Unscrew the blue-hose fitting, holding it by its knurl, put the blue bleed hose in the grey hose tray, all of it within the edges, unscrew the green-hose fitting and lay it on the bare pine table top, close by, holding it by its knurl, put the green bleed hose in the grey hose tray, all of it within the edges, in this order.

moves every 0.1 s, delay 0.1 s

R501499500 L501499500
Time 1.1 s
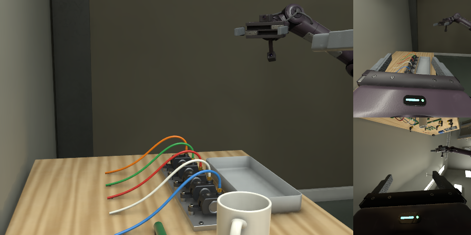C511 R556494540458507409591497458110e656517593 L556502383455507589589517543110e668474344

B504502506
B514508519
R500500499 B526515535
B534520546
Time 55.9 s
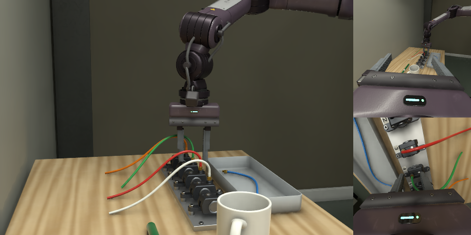C511 R511568478500600500401500511044e552469533 L558502350440507580580516558110e675474332

R501500501500554500460
R501500501500551499460e499502496
R501500501500535499500
R501499500500515500460
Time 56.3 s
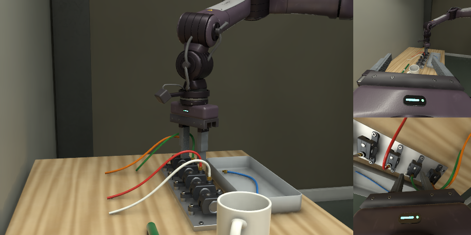C511 R511568478500600500440501580041e552472534 L558502350440507580580516558110e675474332

R501499501500495500500
R501499501500477501500
R501499501499462501500e499490494
R501499501499451500500
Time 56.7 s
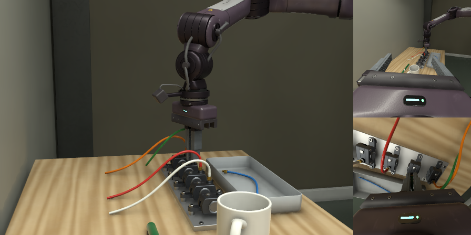C511 R511568478500600500438500578007e552472534 L558502350440507580580516558110e675474332

R501499501500446500500
R501498501500446500500
R501498501500446500500
R501498501500446501500
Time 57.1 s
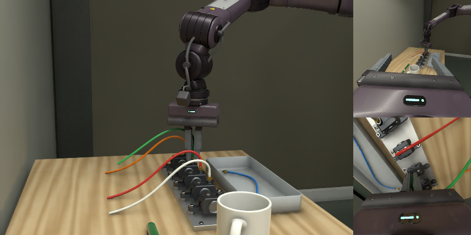C511 R511568478500600500401500511007e552467532 L558502350440507580580516558110e674473332

R501498501499446501500
R501497501500450500500
R501497501500469500500
R501497501500489500500
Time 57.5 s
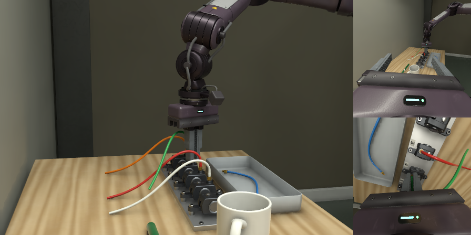C511 R511568478500600500424500435007e552463530 L558502350440507580580516558110e674473332

hold
hold
hold
hold
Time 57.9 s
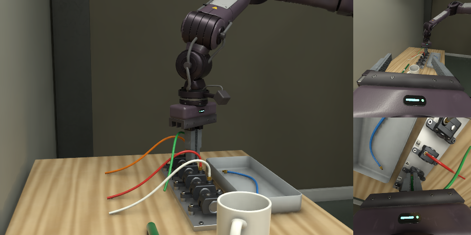C511 R511568478500600500431500428007e552463530 L558502350440507580580516558110e674473332

hold
hold
R501498501499497500538
R501499501499495500500
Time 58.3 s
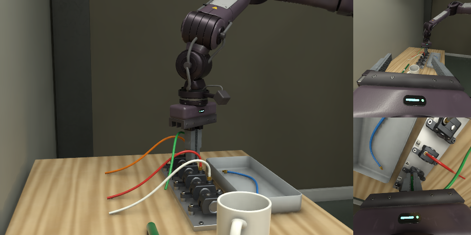C511 R511568478500600500431500428007e552463530 L558502350440507580580516558110e674473332

R501499501500506500500
R501499501500522500500
R502500502500538500500
R501500502500549500500
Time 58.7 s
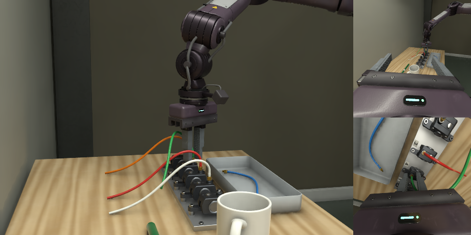C511 R511567477500600500422500437029e552464531 L558502350440507580580516558110e674473332

R501500502500553500500
R501500502500554500500e499511499
R501500502500554499500
R501499501500554499460
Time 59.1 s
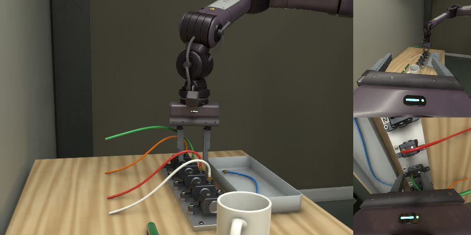C511 R511568478500600500401500511045e552469533 L558502350440507580580516558110e674473332

R501499501500554500460
R501500501500551500460e499502497 Le498503499
R501500502500535500460
R501499501500515500500
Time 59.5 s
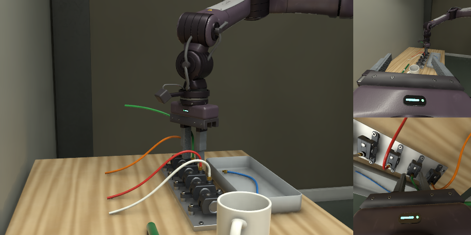C511 R511568478500600500440500580026e552472534 L558502350440507580580516558110e674473332

R502500501500495500500
R501500501500478500500e499493496
R501500501500462500500
R501500501500450500500
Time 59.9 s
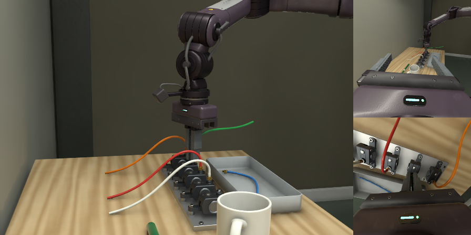C511 R511568478500600500438500579006e552471534 L558502350440507580580516558110e674473332

R501500501500446500500
R501500501500446500500
R501500501500446500500
R501500501500446500500
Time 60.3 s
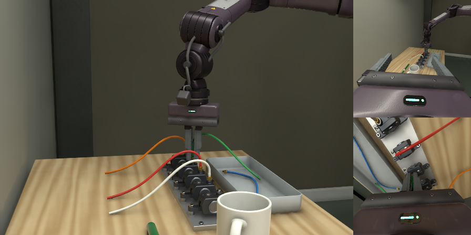C511 R511568478500600500401500511006e552467532 L558502350440507580580516558110e675474332

R501500501500446500500
R501500501499446500500
R501500501499446500500e499499496
R501500501500448500538
